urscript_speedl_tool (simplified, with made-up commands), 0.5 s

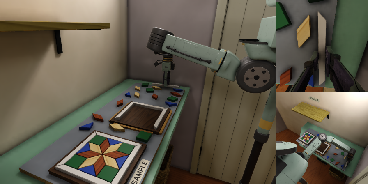R 191 364 1086, 0 100 0, 30 0 95, 16. Base. Camera 1164, 1 37 93, 100 -2 0

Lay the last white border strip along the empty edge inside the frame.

speedl(in_tool([0.008, -0.084, -0.061, 0.00, 0.00, 0.00]), a=5)
rq_move(236)
set_base([0.000, 0.000, 0.000])
